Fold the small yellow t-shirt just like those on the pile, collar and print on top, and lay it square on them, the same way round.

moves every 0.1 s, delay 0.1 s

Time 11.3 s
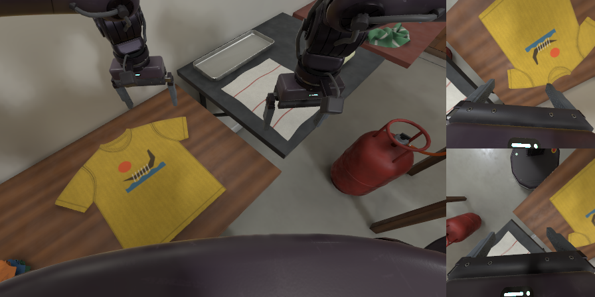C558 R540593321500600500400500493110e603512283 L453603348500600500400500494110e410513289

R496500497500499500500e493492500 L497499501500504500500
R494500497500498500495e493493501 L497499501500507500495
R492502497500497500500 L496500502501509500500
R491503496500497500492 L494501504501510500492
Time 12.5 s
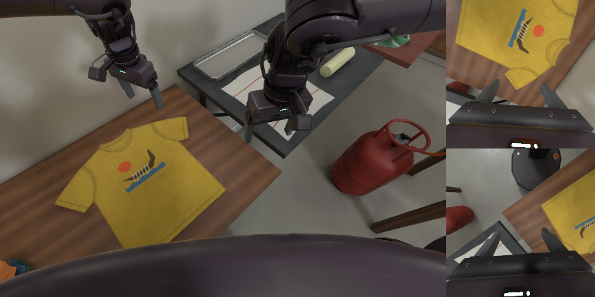C558 R525599317500600500403500477089e592508290 L445606355500600500414500551089e412514290

R486508494500495500500 L491506505500517500500e502506505
R486509494500495501495 L491506505501518500495e502507506
R486509494500495501500 L492506505501518500500e501510506
R486509493500495500496 L492507505500518500496e501511506
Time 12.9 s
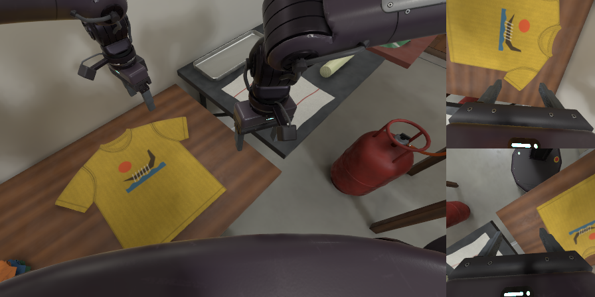C558 R519603315500600500405500470080e587509294 L441610358500600500431500572080e411517291

R486509493500495500500 L492507505500518500500e503509506
R486510494500495500496 L492508504500518501496e503508506
R486510494500495500500 L492508503500517501500e503507505
R487510493500495500496 L492507504500517500496e502509505
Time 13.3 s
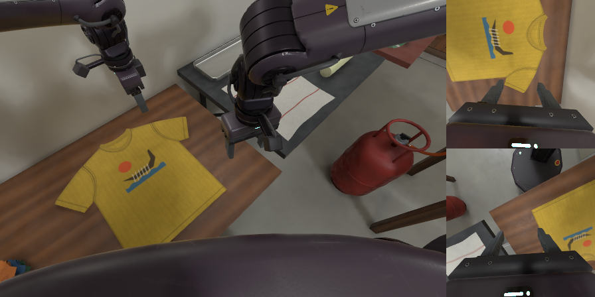C558 R513608313500600500407500462072e580510298 L437613361500600500452500588072e411520293

R488511492500496500500 L493508504500518500500e501512505
R487511493501496501495 L493508504501518500495e501510505
R487511493501495501500 L493509504500518500500e502510505
R488511492500495500496 L493508504500517500496e503511506
